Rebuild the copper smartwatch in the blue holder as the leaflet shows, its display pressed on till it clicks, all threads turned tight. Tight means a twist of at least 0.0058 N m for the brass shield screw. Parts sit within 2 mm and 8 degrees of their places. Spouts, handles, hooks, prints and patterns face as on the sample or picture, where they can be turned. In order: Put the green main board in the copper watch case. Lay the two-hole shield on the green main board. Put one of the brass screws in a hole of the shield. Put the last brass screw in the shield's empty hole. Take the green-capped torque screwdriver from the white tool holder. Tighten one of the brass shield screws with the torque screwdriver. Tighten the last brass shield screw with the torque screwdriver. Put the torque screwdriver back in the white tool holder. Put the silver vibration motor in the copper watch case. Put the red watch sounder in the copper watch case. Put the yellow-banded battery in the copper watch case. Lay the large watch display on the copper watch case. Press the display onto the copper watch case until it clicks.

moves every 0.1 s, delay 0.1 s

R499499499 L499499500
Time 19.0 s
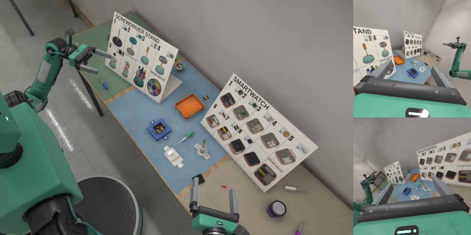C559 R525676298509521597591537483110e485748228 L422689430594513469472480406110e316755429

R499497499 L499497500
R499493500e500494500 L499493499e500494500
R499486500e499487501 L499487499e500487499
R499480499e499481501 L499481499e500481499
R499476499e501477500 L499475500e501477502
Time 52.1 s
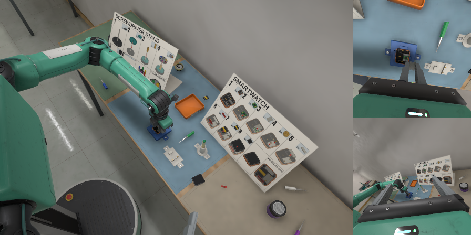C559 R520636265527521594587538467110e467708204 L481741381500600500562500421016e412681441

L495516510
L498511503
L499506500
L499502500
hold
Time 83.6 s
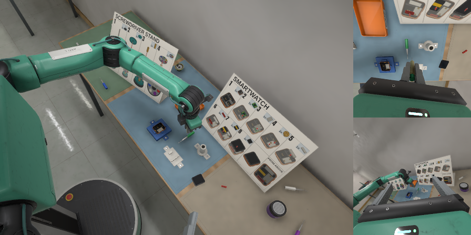C559 R520636265527521594587538467110e467708204 L509722370500600500553500415011e434667426

L470500516500442501500
L470500517500441501500
L469501518500441500500
L467502518500442500500
L467504518500445501500
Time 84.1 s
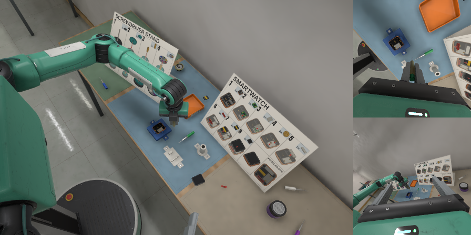C559 R520636265527521594587538467110e467708204 L494722379501600500600499505011e422674437

L474507515500459501500
L483509509500476500500
L489510505500485500500e486529495
L491511505500488500500e483548484
L493513503e487538485
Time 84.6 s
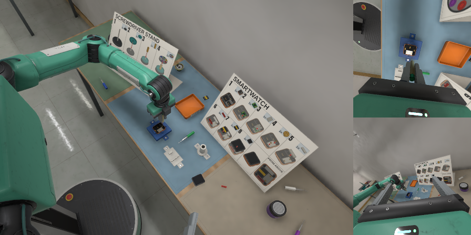C559 R520636265527521594587538467110e467708204 L483726385500600500576500565011e410683442

L496510502500498500500e495515493
L499505501
hold
hold
hold
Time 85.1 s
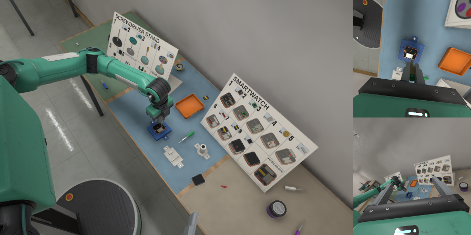C559 R520636265527521594587538467110e467708204 L481731386500600500572500569011e406693438

hold
hold
L499499499
hold
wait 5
L499502500500503500500
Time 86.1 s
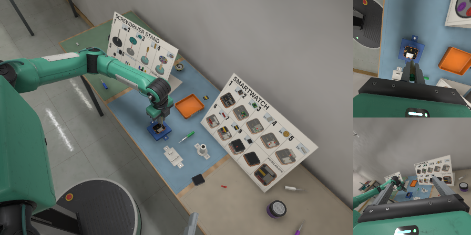C559 R520636265527521594587538467110e467708204 L481731386500600500572500569011e406693438

L499505501500505500500
L499506501500507500500
L499505501500507499500
L499505500
L498505500
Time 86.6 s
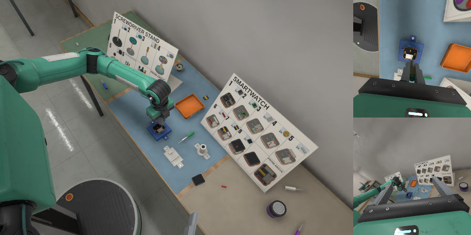C559 R520636265527521594587538467110e467708204 L481733386500600500579500561011e406693438

L498503500500501500500
hold
L499501501
hold
L499501501500501500500
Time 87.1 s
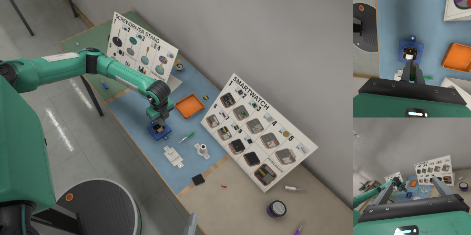C559 R520636265527521594587538467110e467708204 L481734386500600500580500561011e406693438

L499501501500512500500
L499501501500525500500
L499501501500542500500
L498501500500554500500
L498501501500560499500
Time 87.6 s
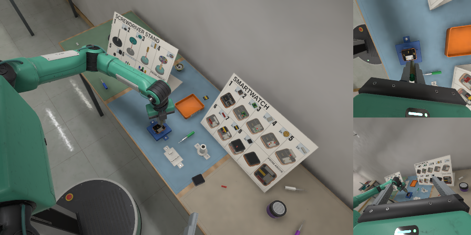C559 R520636265527521594587538467110e467708204 L481734386500600500598500520011e407690440

L498501501500561499500
L499501501500561500500
L499501500500562500500
L499501501500561499500
L499501501500561499500
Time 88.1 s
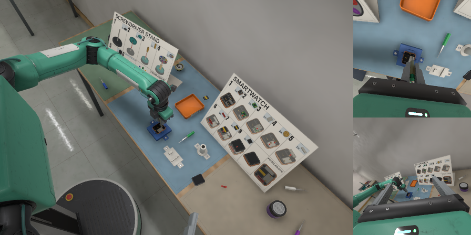C559 R520636265527521594587538467110e467708204 L481734386499600500561500421011e408682443

L499501501500561499500
L499501501500562500500
L499501500500561500500
L499501500500561499500
L499501500499562499500
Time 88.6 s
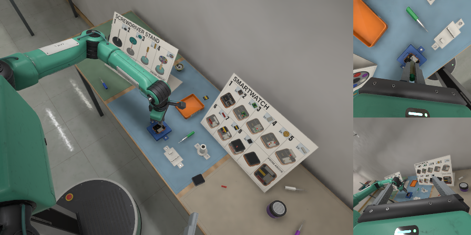C559 R520636265527521594587538467110e467708204 L481734386500600501457501410011e410676445

L499501500499562500500
L499501500500562500500
L499501500500562500500
L499501500500561500500
L499501500499561500500
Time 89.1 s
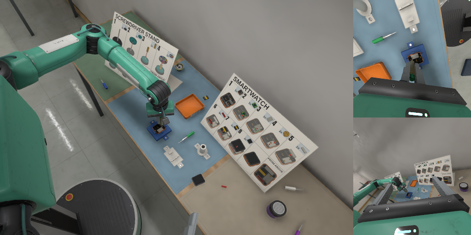C559 R520636265527521594587538467110e467708204 L481734386500600501400500500011e412670446

L499501500499561500500
L498501500500561500500
L498501500500561500500
L499501500500561500500e505488500
L499501500500561500500
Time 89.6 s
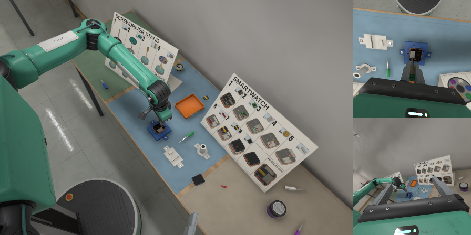C559 R520636265527521594587538467110e467708204 L481734386500600500455500589011e413665447

L498501500500559500500
L498501500500549500500
L498501500500536500500
L499501500500520500500
hold
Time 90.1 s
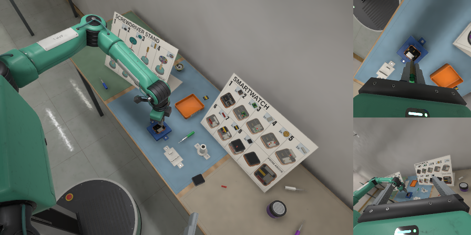C559 R520636265527521594587538467110e467708204 L481734386500600500538500593011e414660447

hold
hold
L498499501
L498497501500498500500
L499497500500488500500
L499497500500475500500
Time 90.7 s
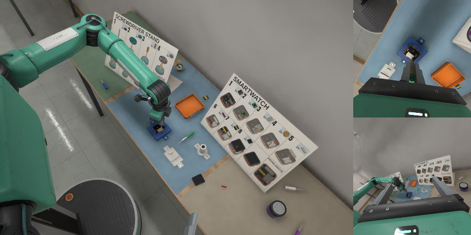C559 R520636265527521594587538467110e467708204 L481734386500600500538500593011e414660447

L498498500500460500500
L498499501500448500500
L499500500500442500500
L499500501500440500500
L499499500500441500500
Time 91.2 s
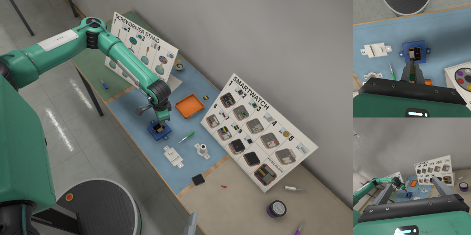C559 R520636265527521594587538467110e467708204 L481733386500600500456500590011e413663447

L498499500500440500500
L499499500500441499500
L499499501500441499500e498507499
L498499501500440500500
L498499500500441500500
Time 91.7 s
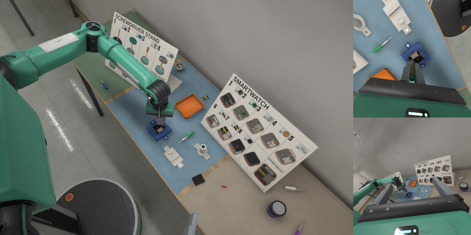C559 R520636265527521594587538467110e467708204 L481733386500600500400500503011e412668447

L498500500500441500500
L499499500500440500500
L499500500500441500500
L499499500500440500500
L499499500500440500500
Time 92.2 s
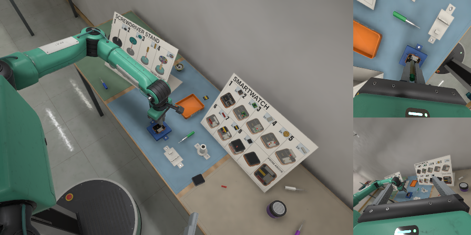C559 R520636265527521594587538467110e467708204 L481733386500600500451500413011e410673446

L499499500500441500500
L499500500501441500500
L499500500501440500500e499510496
L499499500500440500500
L499499501500440500500
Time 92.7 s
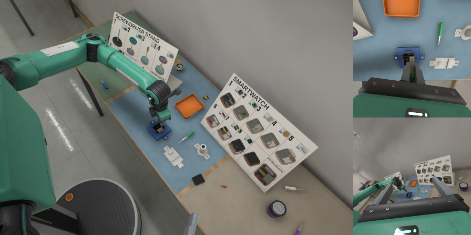C559 R520636265527521594587538467110e467708204 L481733386500600500554500416011e409680444

L498500501500440500500
L498499500500440500500
L499499500500441500500
L499499500500443500500
L499500500500452500500
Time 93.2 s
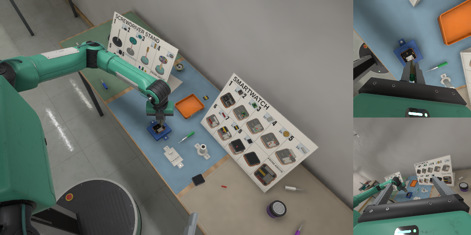C559 R520636265527521594587538467110e467708204 L481733386500600500600500508011e407687442

L499500501500465500500
L499500501500481500500
L499501501
L498502500
L498503500500502500500
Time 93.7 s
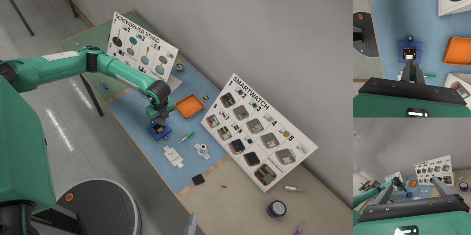C559 R520636265527521594587538467110e467708204 L481734386500600500587500549011e406691439

L499502500500512500500
L499502500500526500500
L499502500500542500500
L499502500500554500500
L499502501500561500500
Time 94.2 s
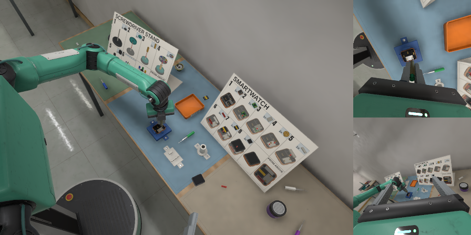C559 R520636265527521594587538467110e467708204 L481734386500600500600500506011e407689440

L498502501500562500500
L499502501500562499500
L499502500500562499500
L499502500500561500500
L499502500500562500500e504484505
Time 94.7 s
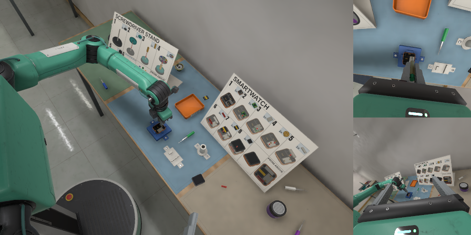C559 R520636265527521594587538467110e467708204 L481734386500600501550501414011e409681444

L499502501499562500500
L499502501499562499500
L499502500499563499500
L499502500500562499500
L499502500500562500500
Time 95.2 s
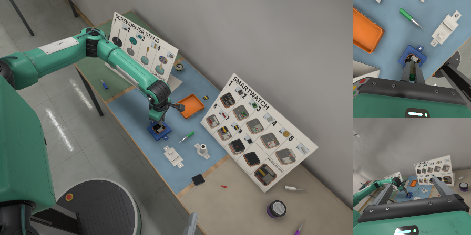C559 R520636265527521594587538467110e467708204 L481734386500600500444500417011e410674446

L499502500500562500500
L499502500499562500500
L499502500499562500500
L499502500500562500500
L499502500500563500500
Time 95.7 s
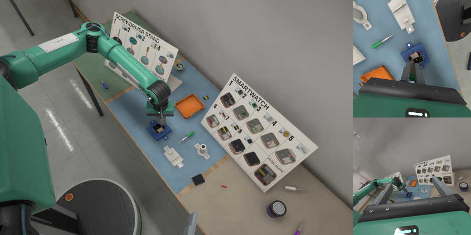C559 R520636265527521594587538467110e467708204 L481734386500600500401500513011e412668447

L499502500500563500500
L498502500499562500500
L498501500500561500500
L498501500500562500500
L498501500500562500500
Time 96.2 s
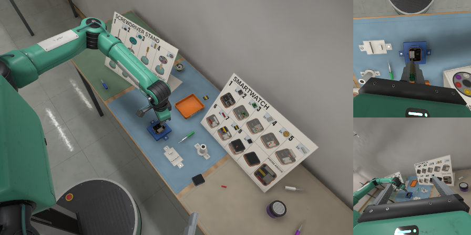C559 R520636265527521594587538467110e467708204 L481734386500600500468500595011e413663447

L498501500500560500500
L498501500500550500500
L499501500500536500500
L499501500500520500500
hold
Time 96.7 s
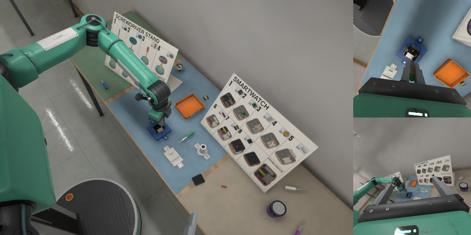C559 R520636265527521594587538467110e467708204 L481734386500600500551500586011e414660447

hold
hold
L498499500
L498497500500498500500e502495500
L499497501500488500500
L499497500500475500500
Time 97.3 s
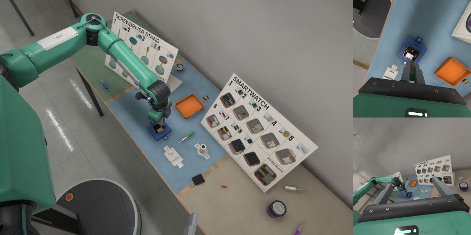C559 R520636265527521594587538467110e467708204 L481734386500600500551500586011e415659447

L498498500500458500500
L499499500500446500500
L499500501500440500500
L499499501500440500500
L498499500500440500500
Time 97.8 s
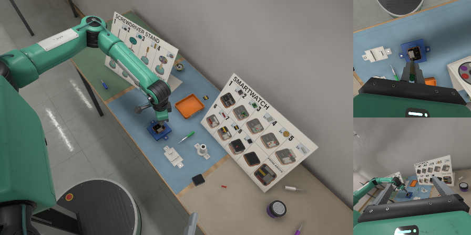C559 R520636265527521594587538467110e467708204 L481734386500600501467499594011e414662447

L499499500500439500500
L498500500500439500500
L499499500500439499500
L498499501500439499500
L499499501500438500500e498507499
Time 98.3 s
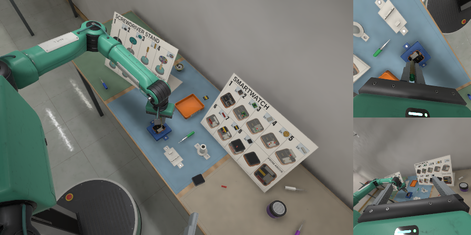C559 R520636265527521594587538467110e467708204 L481733386500600500401500513011e412667447

L499500500500438500500
L499500500500439500500
L498500500500440500500
L498499500500439500500
L499499500500439500500
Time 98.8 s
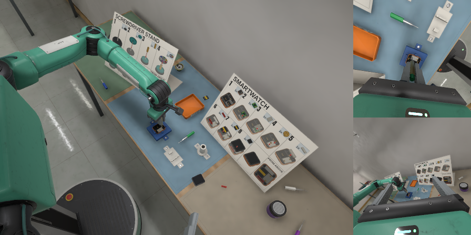C559 R520636265527521594587538467110e467708204 L481734386500600500445500417011e411672446

L499499500500439500500
L499499500501439500500
L499499500501439500500
L499499500500439500500
L499500500500439500500e498511496
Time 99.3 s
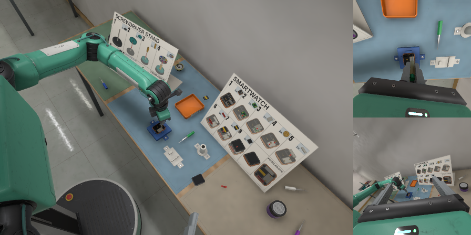C559 R520636265527521594587538467110e467708204 L481733386500600500551500414011e409678444

L498500501500439500500
L499499501500439500500
L499499500500438500500
L499499500501441500500
L498500500500452500500
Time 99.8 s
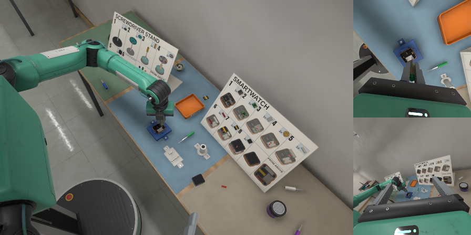C559 R520636265527521594587538467110e467708204 L481734386500600500600500508011e408685442

L499500500500465500500
L499500501500480500500
L499501501
L499502501
L499503500500502500500
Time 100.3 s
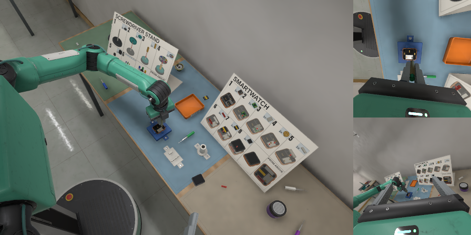C559 R520636265527521594587538467110e467708204 L481734386500600500587500549011e407690440

L499503500500512500500
L499503501500526500500
L499503501500542500500
L499502501500555499500
L498503501500560499500
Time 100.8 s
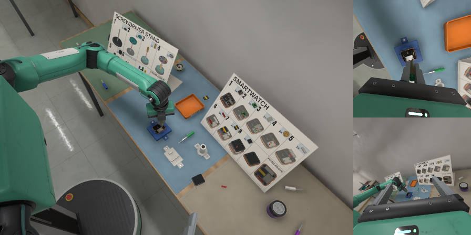C559 R520636265527521594587538467110e467708204 L481734386500600500600500506011e407687441

L499503501500562499500
L499503501500563500500
L499503501500561500500e505484505
L499503500500561499500
L499503500500562499500
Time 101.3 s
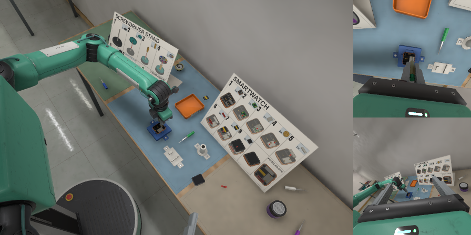C559 R520636265527521594587538467110e467708204 L481734386499600500550501414011e409679444

L499503500500562499500
L499502501499562499500
L499502500499562499500
L499502500500562499500
L499503500500563499500
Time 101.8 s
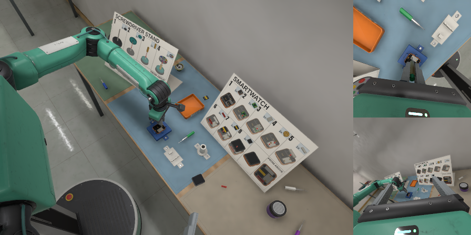C559 R520636265527521594587538467110e467708204 L481734386500600500445500417011e411673446

L499502500499563500500
L499502500499562500500
L499502499500562500500
L499502499500561500500
L499502499499562500500
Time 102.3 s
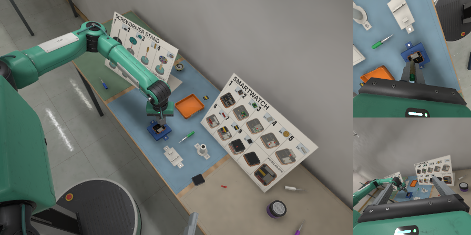C559 R520636265527521594587538467110e467708204 L481734386500600501401500513011e412667447

L499502500499562500500
L499502499499562500500e504490500
L498502499500562500500
L498502499500562500500
L498502500500562500500
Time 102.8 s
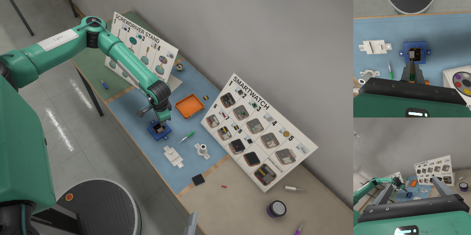C559 R520636265527521594587538467110e467708204 L482734386500600501468499595011e414662447

L498502500499561500500
L498502500500550500500
L498502500500536500500
L498502500500520501500
hold
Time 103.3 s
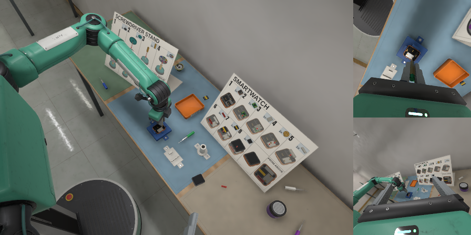C559 R520636265527521594587538467110e467708204 L482734386501600500551500586011e415659447

L498502500500502500500
hold
hold
L498500500
L498497500500498500500
L498497501500488500500
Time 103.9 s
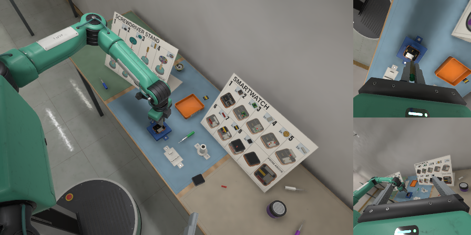C559 R520636265527521594587538467110e467708204 L481734386500600500553500585011e415659447

L498497501500475500500
L498498500500459500500
L499499500500446500500e500505499
L499500500500441500500
L499499500500440500500
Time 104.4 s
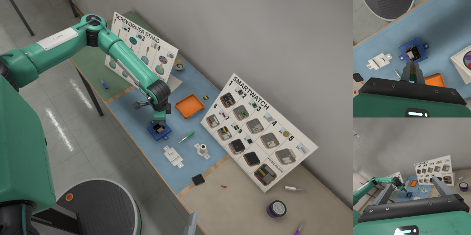C559 R520636265527521594587538467110e467708204 L481734386500600501489499599011e414660447

L498499500500439500500
L498499501500438500500
L499499501500439499500
L499500500500439499500
L499499500500440500500e499506499
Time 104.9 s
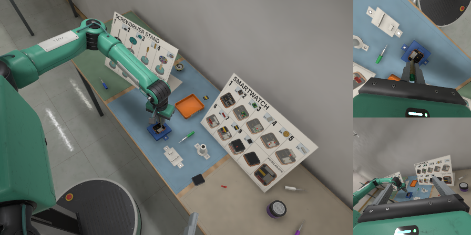C559 R520636265527521594587538467110e467708204 L481733386500600500406500534011e413665447

L498499500500439500500
L499499500500439500500
L498500500500439500500
L499500500500439500500
L499499500500440499500
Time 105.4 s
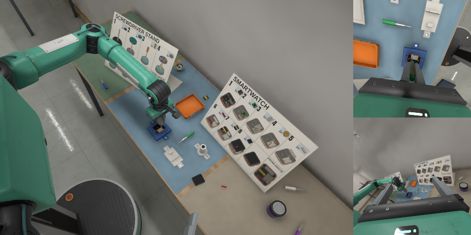C559 R520636265527521594587538467110e467708204 L481734386499600500428500430011e412669447

L499499500500439499500
L498499501500438500500
L498500500500439500500
L499499500500440500500
L499499500500439500500e500509496
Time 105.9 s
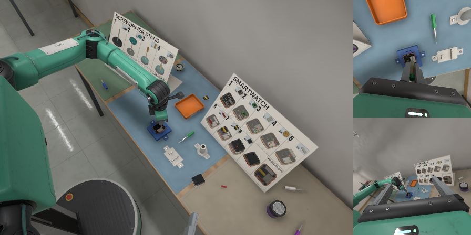C559 R520636265527521594587538467110e467708204 L481734386500600500530500405011e410676446

L499499501500439500500
L499500500500439500500
L499500500500440500500
L499500500500439501500
L499499501500441500500
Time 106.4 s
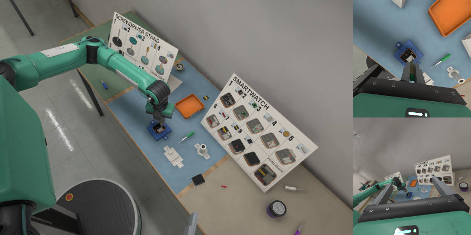C559 R520636265527521594587538467110e467708204 L481734386500600500599500485011e408682443

L499499501500451500500
L498499500500464500500
L499500500500481500500
L499502500500493500500
L499502501
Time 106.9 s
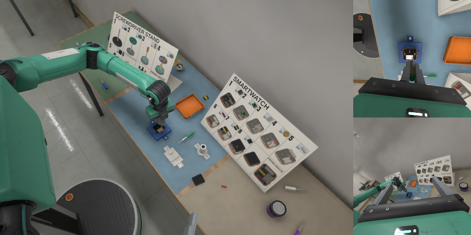C559 R520636265527521594587538467110e467708204 L481734386500600500587500549011e407688441

L499503500500502500500
L499503500500513500500
L498502500500526500500
L498502501500542500500
L498502501500555500500
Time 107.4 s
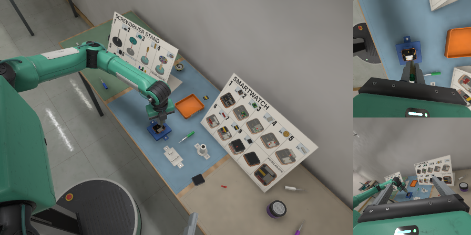C559 R520636265527521594587538467110e467708204 L481734386500600501597500526011e407687441

L499502501500560500500
L499502501500562500500
L499502501500562500500e504484505
L499502501500561499500
L499502501499562499500
